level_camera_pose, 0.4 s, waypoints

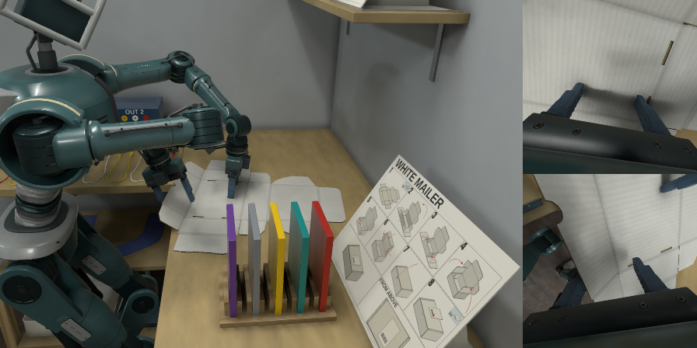R -229 626 1091, 34 94 -3, 94 -34 -8, 73. L -78 648 1220, -9 100 0, 7 0 100, 84. Base. Camera 664, 1 44 90, 100 -2 0
R443656523534594497594466492073 L480662555491600500507500600084 B500500500

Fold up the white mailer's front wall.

R447656523515599499598485490045 L480665555490599500509501600084
